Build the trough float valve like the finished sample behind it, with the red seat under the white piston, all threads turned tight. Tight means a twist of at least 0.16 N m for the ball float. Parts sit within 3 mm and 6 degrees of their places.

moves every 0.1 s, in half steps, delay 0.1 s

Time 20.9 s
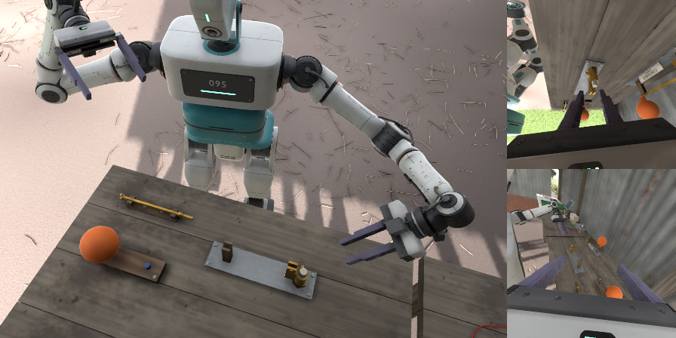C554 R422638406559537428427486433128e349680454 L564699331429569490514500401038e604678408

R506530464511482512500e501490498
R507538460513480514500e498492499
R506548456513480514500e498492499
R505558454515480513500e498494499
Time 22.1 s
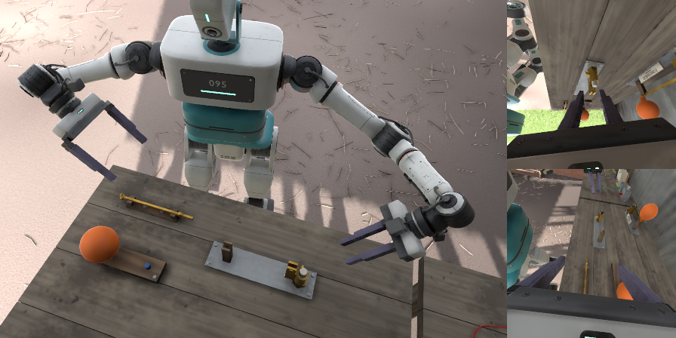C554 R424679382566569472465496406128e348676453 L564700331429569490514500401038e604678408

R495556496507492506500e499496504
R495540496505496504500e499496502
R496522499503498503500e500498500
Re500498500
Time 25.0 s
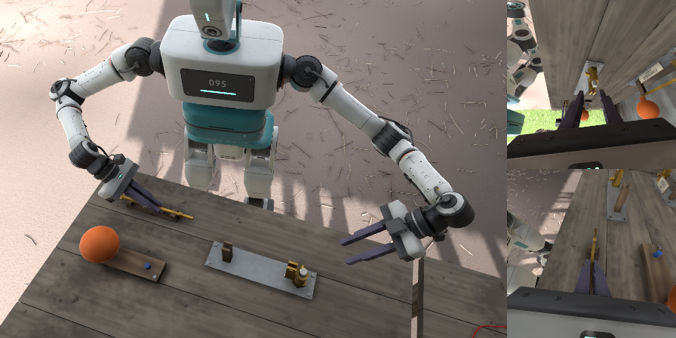C554 R433735379566573480471500404008e353692459 L564700331429569490514500401038e604678408

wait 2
R502478499
R510456493
R537448480 L500500500
R564454466500500500500
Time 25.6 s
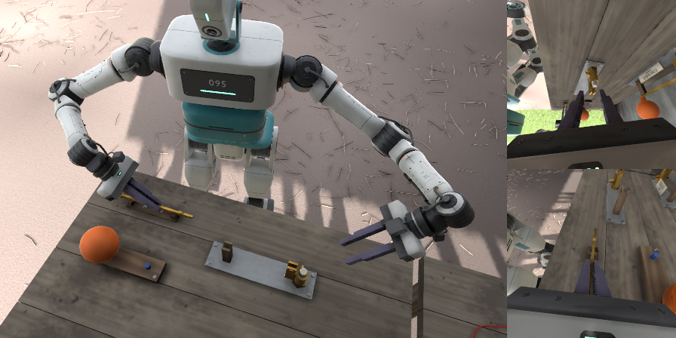C554 R433731378565573480471500404008e353691457 L564700331429569490514500401038e604678408

R579460456
R585462452
R585464450
R585466450
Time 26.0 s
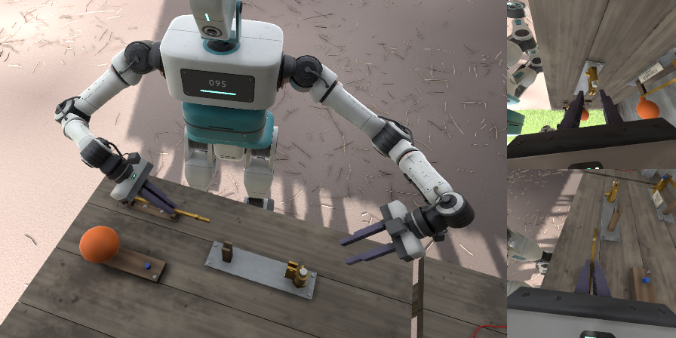C554 R449722370565573480471500404008e362699438 L564700331429570490514500401038e604678408

R587466450
R587466452
R585464452
R585464452
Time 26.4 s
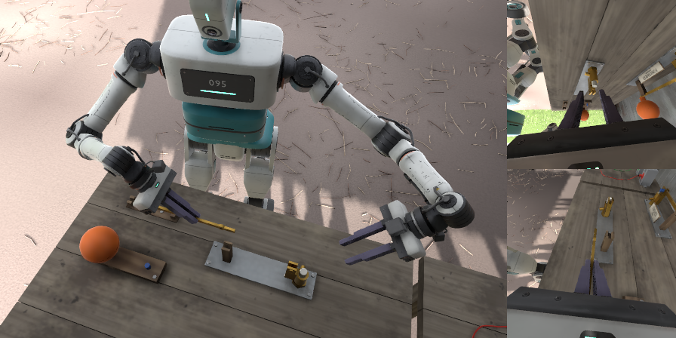C554 R468715359565573480471500404008e377700418 L564700331429570490514500401038e604678408

R587468450
R587472450
R587474450e582478447
R588478448e584476454
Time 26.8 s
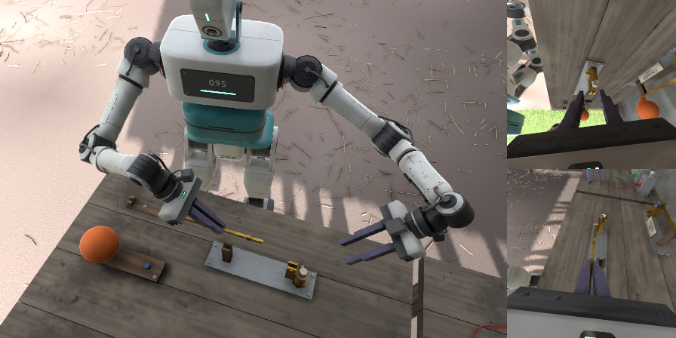C554 R488708348565573480471500404008e393696403 L564700331429570490514500401038e604678408

R588488448e583472459
R585496452e580474469
R570504460
R551514469
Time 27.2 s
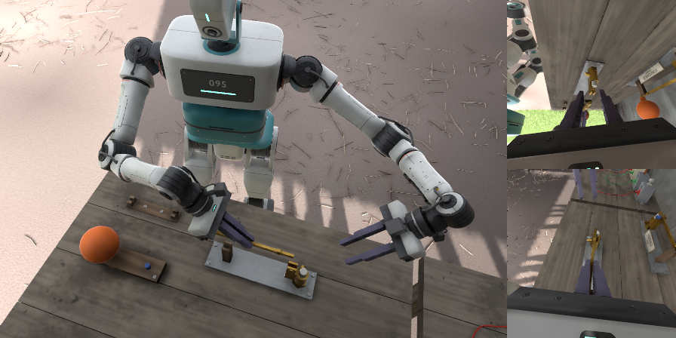C554 R507706337565574481471500404008e412690394 L564700331429570490514500401038e604678408

R526524481
R511528491
R503520497
hold
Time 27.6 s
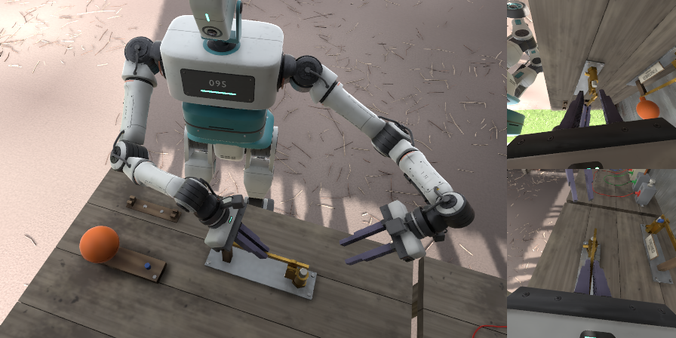C554 R514710333565573480471500404008e419689393 L564700331429569490514500401038e604678408

hold
hold
R498506499502500499500
R496512499
R498510499
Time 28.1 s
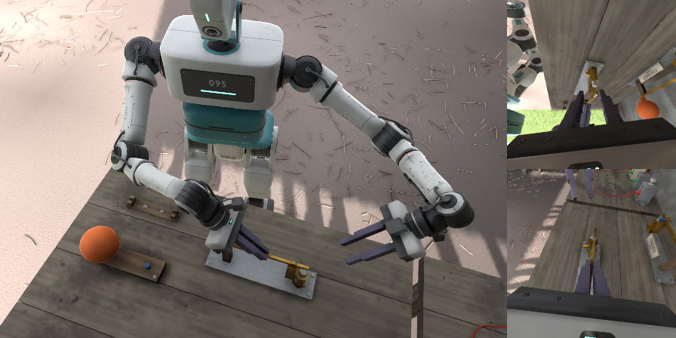C554 R515712333565573480471500404008e419690393 L564700331429569490514500401038e604678408

R499504502
R501504504
R500504506
hold
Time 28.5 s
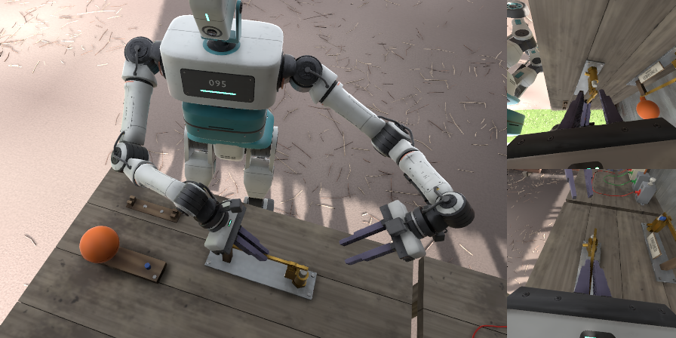C554 R514713333566572480470501404008e418691394 L564700331429569490514500401038e604678408

R503500503
R502502501
R502506501
R500512500
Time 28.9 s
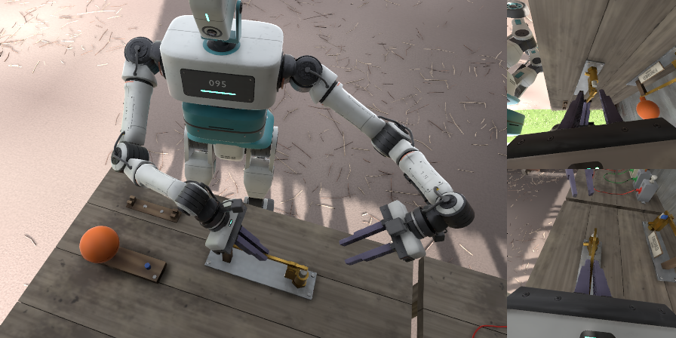C554 R515714333565573480470501405008e418691394 L564700331429569490514500401038e604678408

R498514499
R498512499
R500508500
hold
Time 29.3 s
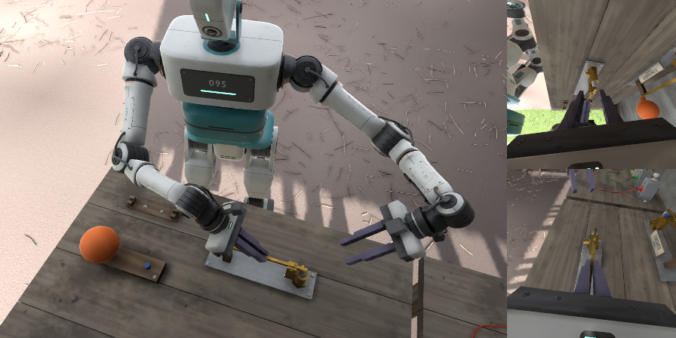C554 R515717333566573481471501404008e418692395 L564700331429569490514500401038e604678408

hold
R500500500500500500523
hold
hold
hold
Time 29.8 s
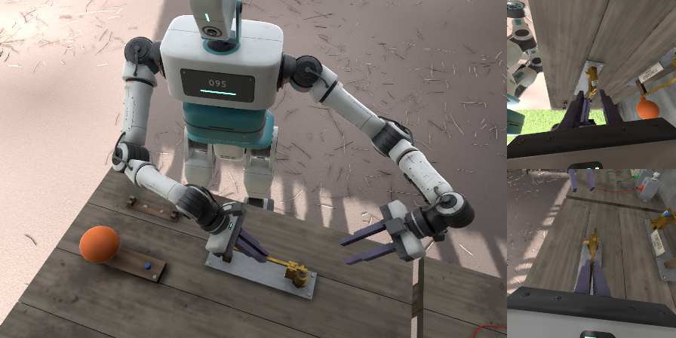C554 R515717333566573481471501404013e418692395 L564700331429569490514500401038e604678408

hold
hold
R498498499 L496500501
R487480502500498500500 L475502501
R471458506499494502540 L448504500
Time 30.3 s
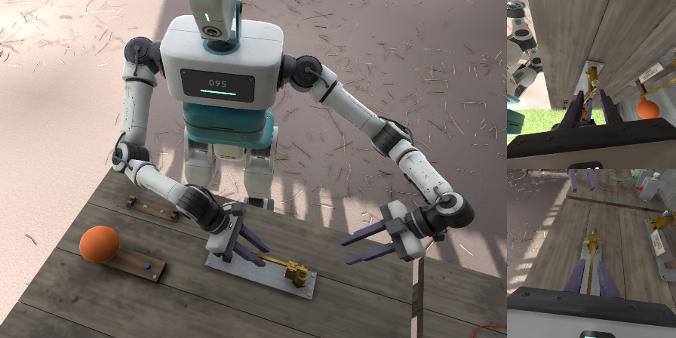C554 R515717333566573481471501404031e418692395 L564700331429569490514500401038e604678408

R448454508496486507540 L421506500500502500500e486524492
R431464509494476513540 L402506501e479530488
R421470508493468517540 L393506502500502500500e475528485
R419474508491466516540 L393506502e475520480
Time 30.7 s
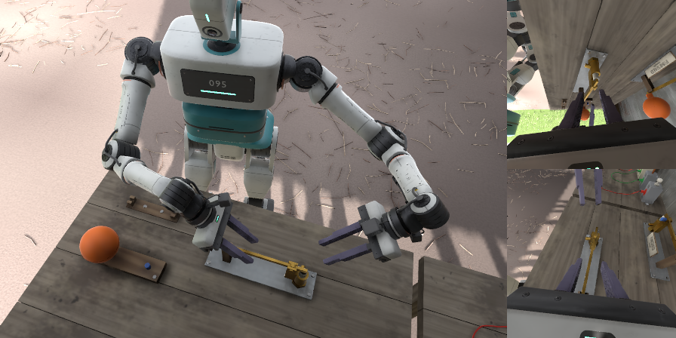C554 R504709335564576485481497402058e412687393 L548701331429570491513500401038e601683406

R418480510491466516540 L393506502500502500500
R416484509493466519532 L392506500499502502500
R415486507493466519500 L392508500499502502500
R415490507491466516500 L393508502
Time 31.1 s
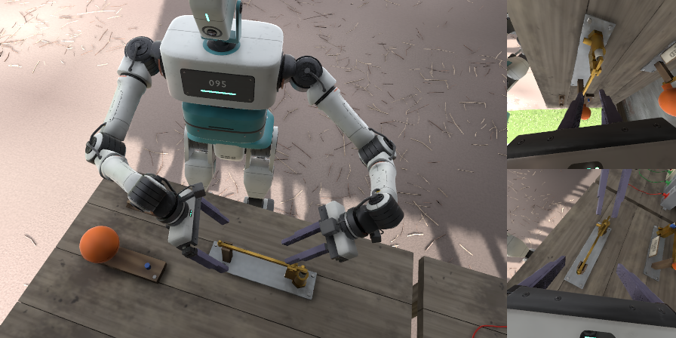C554 R486704336556583495508489401128e404680391 L524702331429570492511500401038e594687401

R415494507491468516500 L393506502500502500500
R412496508491468518500e474480503 L391506502500504500500
R413496506493466519500e474476505 L392506500
R413498506493466519500e463460506 L394508500
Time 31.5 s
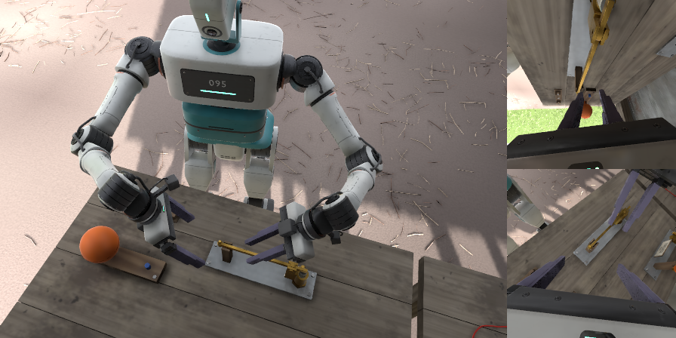C554 R467702338545589502533485407128e397674392 L500704332429570494509500400038e584690393

R411498505491466518500e453452511 L394508500499502502500
R411498505491468516500e452452515 L393510502
R411498505493468517500e455450518 L393516502
R411498505493466517500e459452519 L396520501498502499500
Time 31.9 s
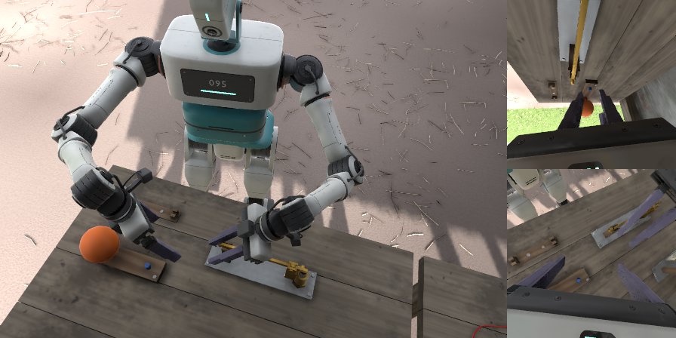C554 R448701339533594506558485420128e388665394 L477706332428570495508500400038e570692386

R412496503491466516500e463462520 L396524501
R412498503491468518500e465468521 L396528501500502500500e458502494
R412498503491468518500e469472522 L398530502e423506492
R412496503491466518500e469480522 L406534500500502500500
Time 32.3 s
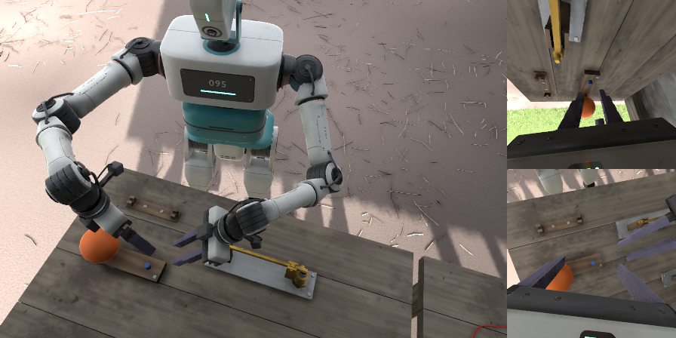C554 R428701340519598506577489438128e380656399 L453711332428570495506500400038e555692382

R412496503491466516500e468474524 L421542500
R413498504493468517500e470476525 L444550498
R429496502494474515500 L465548498
R446496501495480511500 L480540498
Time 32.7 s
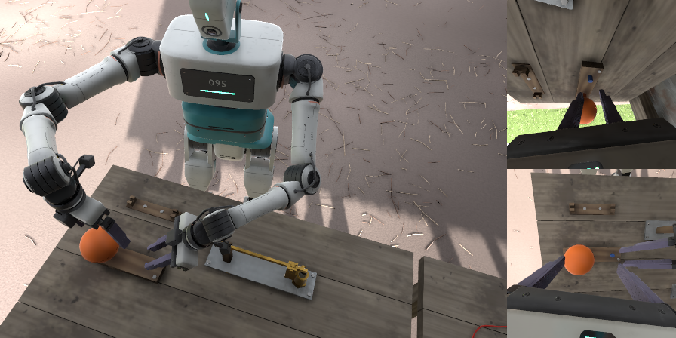C554 R409700341505600502591496460128e372651404 L436720332428570497505500400038e539694382

R471500500498488506500 L492524500
R492500500
R502500501499500502500
hold
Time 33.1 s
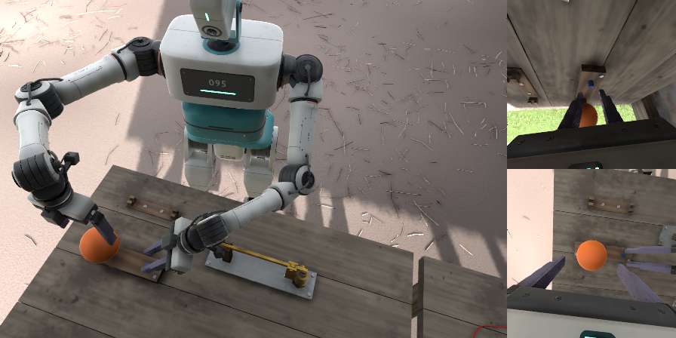C554 R402700341500600501595500469128e370650406 L433726332428569496505500400038e537696383

L500500500
L498504499
L494516498
R500500500 L490528497
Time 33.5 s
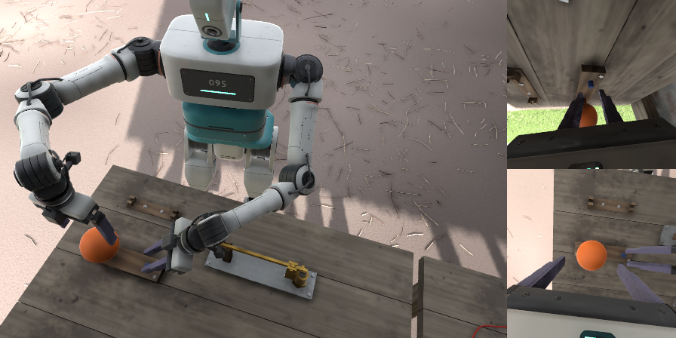C554 R402700341500600500595500469128e370650406 L433726332428570496505500400038e537696383

L488532499
L490528499500500500461
L494518500
L498508499
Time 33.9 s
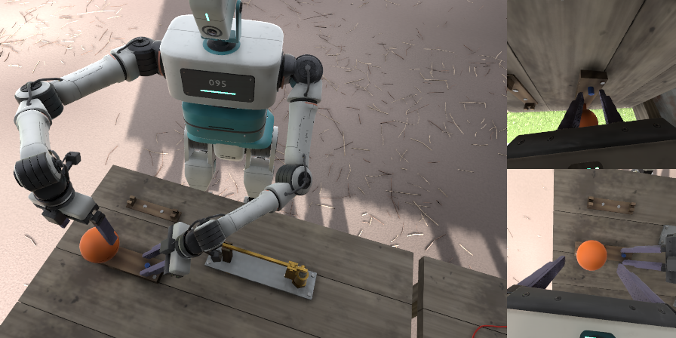C554 R402700341500600500595500469128e370650406 L431732332428570496505500400038e535697384

hold
hold
hold
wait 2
L500474500
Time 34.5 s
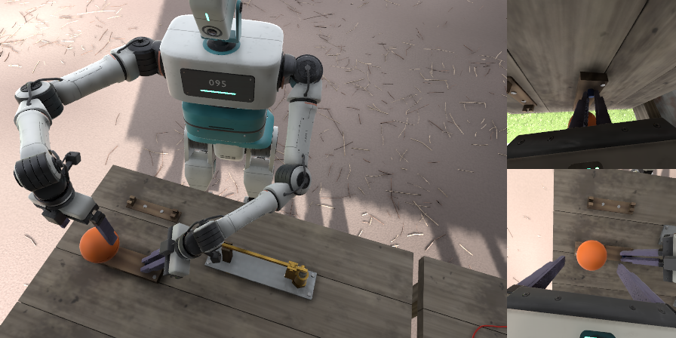C554 R402700341500600500595500469128e370650406 L431733331428570496505500400013e534697384

L502448501498502499500
L516436503493506496500
L530436503487510494500
L546444505482516491500
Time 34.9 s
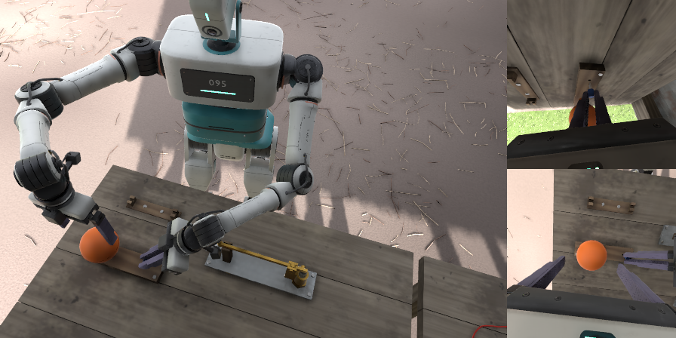C554 R402700341500600500595500469128e370650406 L432724332429570496504497400013e536694382

L558454508477522487500
L562458510473524486500
L562460508473522486500e542484493
L562462508473522484500e541482495
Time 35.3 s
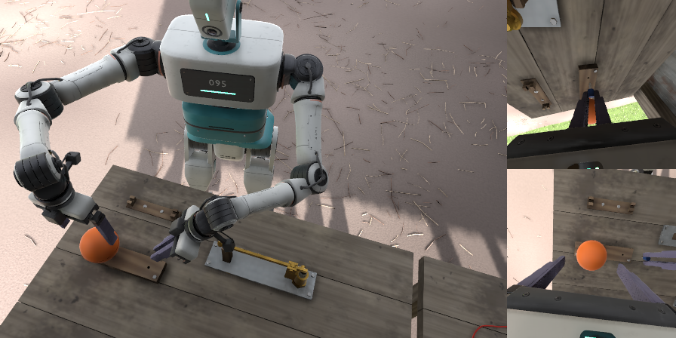C554 R402700341500600500595500469128e370650406 L444713333435575492489480403013e546689379

L564466508473522484500
L567468507473522484500
L567472507475522486500
L568476509475524486500
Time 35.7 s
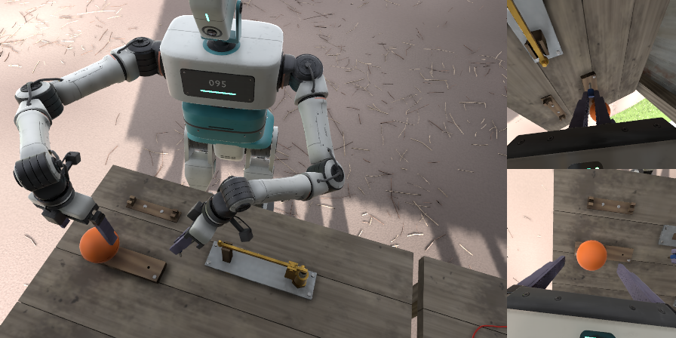C554 R402700341500600500595500469128e370651406 L458705335442580486470463412013e556684379

L570480510473524484500
L571484508473522484500
L573488507475522486500
L573492507475522486500
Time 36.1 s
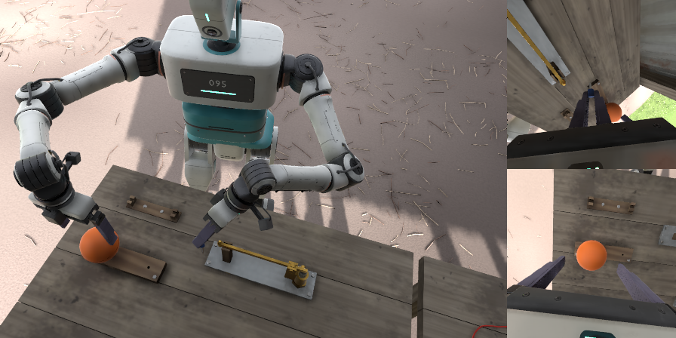C554 R402700341500600500595500469128e370651406 L473701337448583479451451428013e568681381

L574496509473522484500
L574498509473522484500
L572502509473522486500
L571506508475522486500
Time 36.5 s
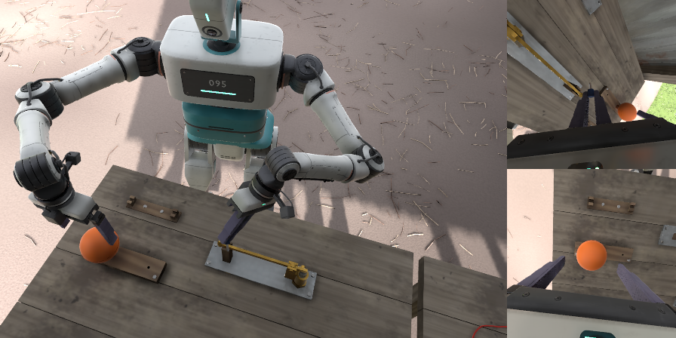C554 R402700341500600500595500469128e370651406 L490699339453583470435444449013e582679387

L572510509475522485500
L571512508473522484500
L569518507473522486500
L567522505473522486500
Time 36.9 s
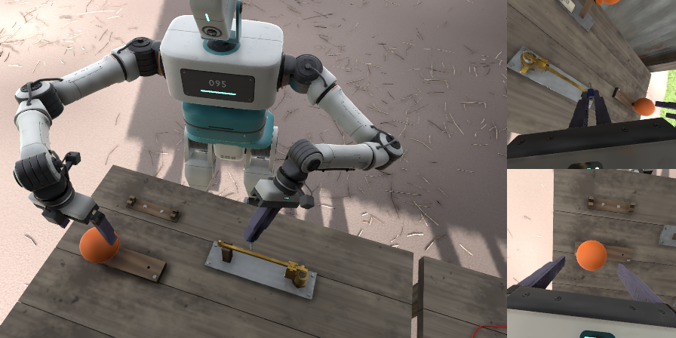C554 R402700341500600500595500469128e370651406 L505701341456581461422444472013e596677398

L567526507473522486500
L564530508473522486500
L562534508473522486500
L563538506473522486500
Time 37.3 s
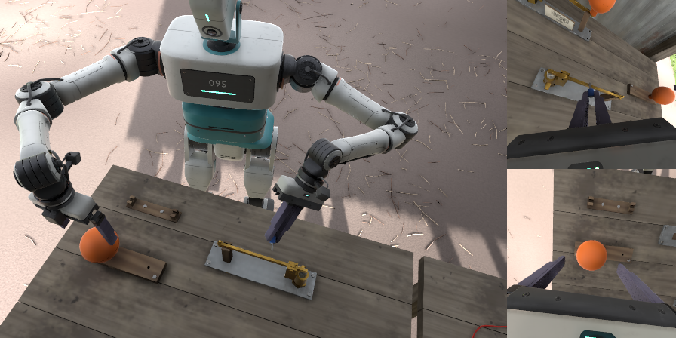C554 R402700341500600500595500469128e370651406 L520707342457576451414450497013e610673416

L561538505473522486500
L554534499475520486500
L544532492479516488500
L525526480488510492500
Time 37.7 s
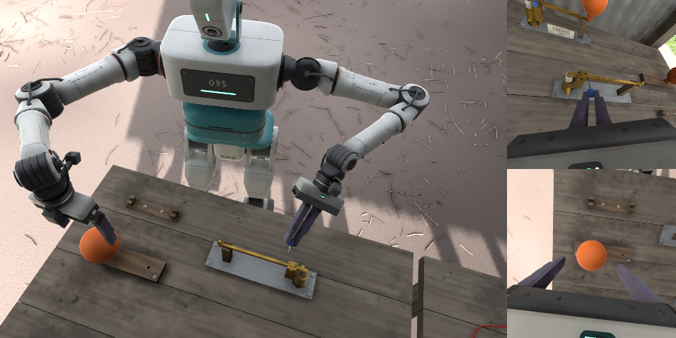C554 R402700341500600500595500469128e370651406 L533715343456570443410461521013e617662432

L504516472495504496500
L496508478
hold
hold
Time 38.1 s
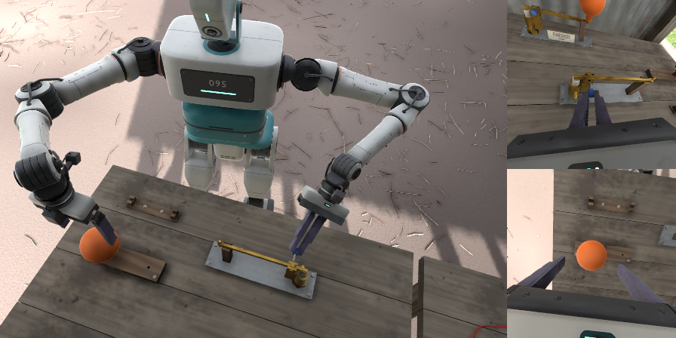C554 R402700341500600500595500469128e370651406 L536719338456568441410466528013e617664432

hold
hold
hold
L501498498
L499498496
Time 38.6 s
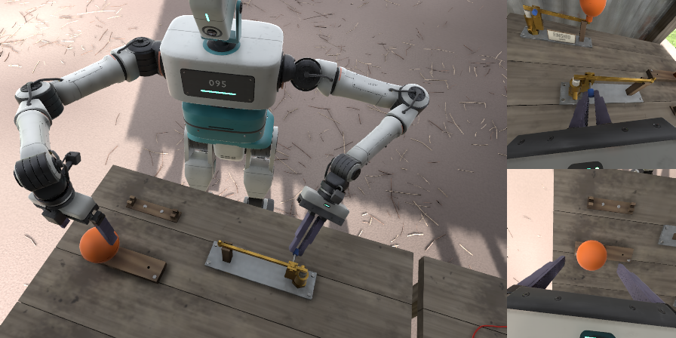C554 R402700341500600500595500469128e370651406 L536719338456568441410466527013e617664432

L496498491
L495500488
L496500491
hold
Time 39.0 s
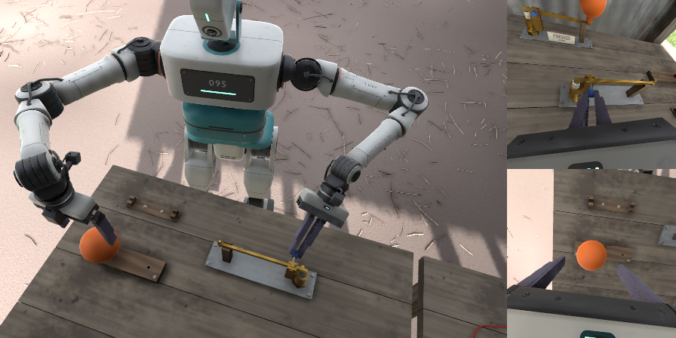C554 R402700341500600500595500469128e370651406 L535719336456568441410466527013e617665430

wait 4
L501502502
hold
L502500501
hold
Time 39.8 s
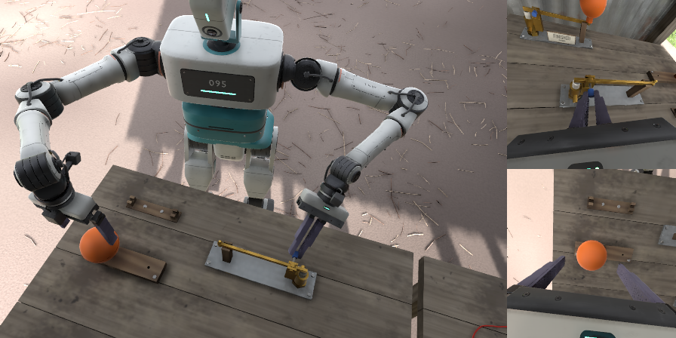C554 R402700341500600500595500469128e370651406 L535719336456568441410466527013e617666430

hold
L496500491
L494500484
L493500481
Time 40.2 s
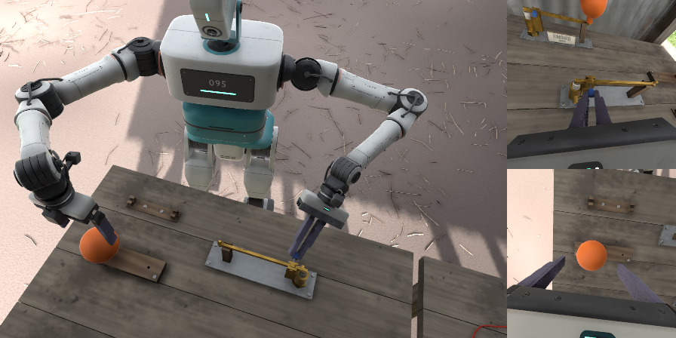C554 R402700341500600500595500469128e370651406 L535719335456568441410466528013e616666429

L493500481
hold
hold
hold
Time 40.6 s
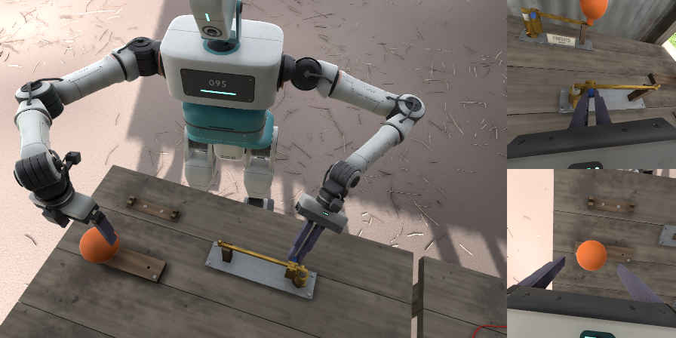C554 R402700341500600500595500469128e370651406 L534719332456568441410466527013e615669426

hold
R500524500
R500552500
R500578500
R500588500
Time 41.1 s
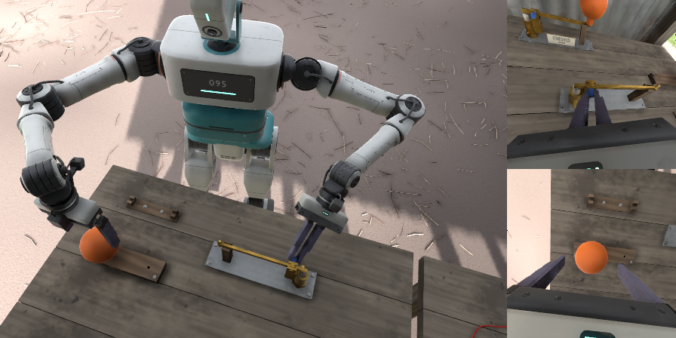C554 R402707341500600500595500469128e369653407 L534719332456568441410466527013e615669427

R499592502
R500588500
R500570500
R500546500498500499467
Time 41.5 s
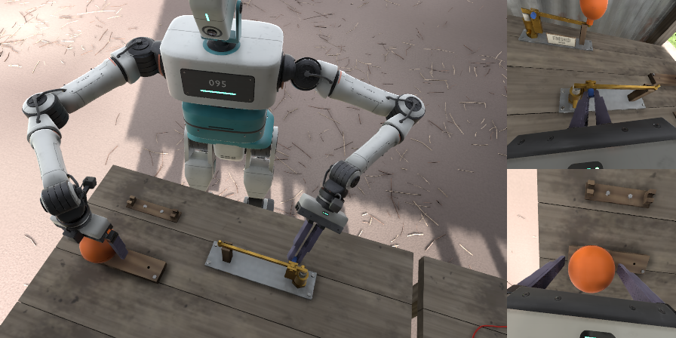C554 R402727341500600500595500469128e368661408 L534719332456568441410466527013e615669427

R500524500
R500510500
hold
R500500500
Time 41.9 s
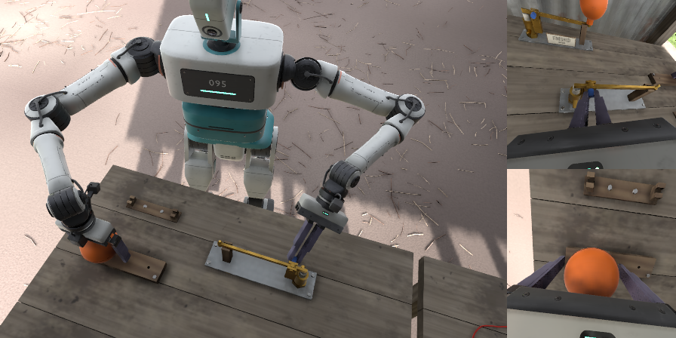C554 R402731341500600500595500469123e368664409 L534719332456568441410466527013e615669427

hold
hold
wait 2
R500476500
R504452499500498500500
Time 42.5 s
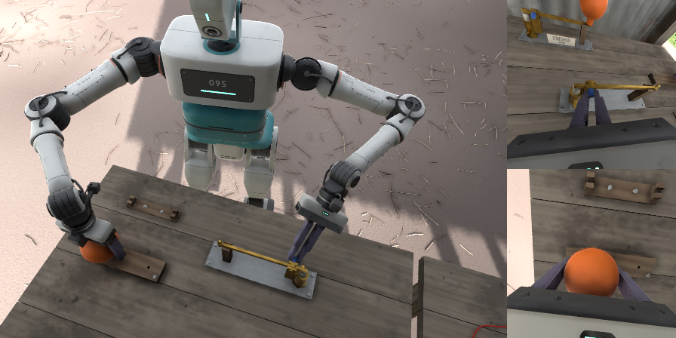C554 R402731342500600500595500469099e368664409 L534719332456568441410466527013e615669427

R521438500500492500500
R544440500500484500500
R568444501502474501500
R587452500502468501500
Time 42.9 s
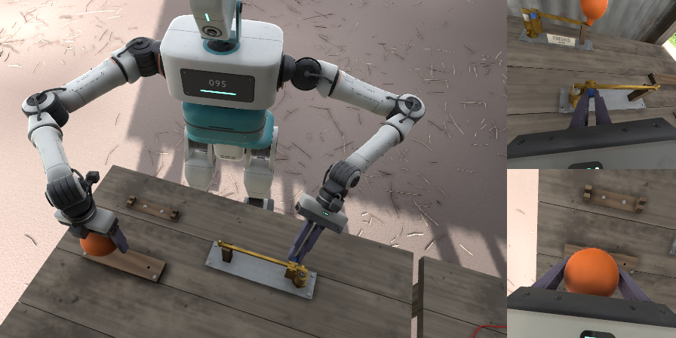C554 R408718341500600499597500477099e369660407 L534719332456568441410466527013e615669427

R598460501500466500500
R599468502501466498500
R602474500501464498500
R604480501500464500500
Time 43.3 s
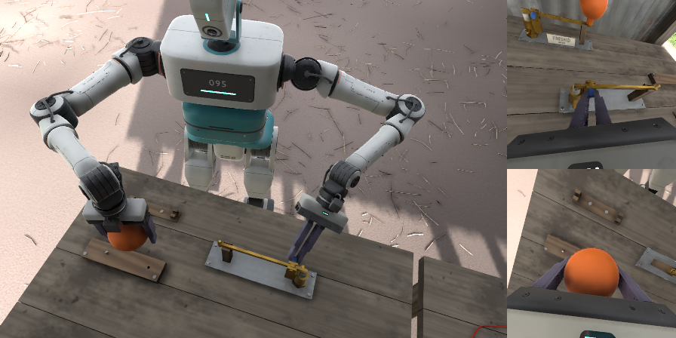C554 R430710342500600500600500503099e379656399 L534719332456568441410466527013e615669426

R604484501500466500500
R602486500500466500500
R602486500501466498500
R604486501501466498500
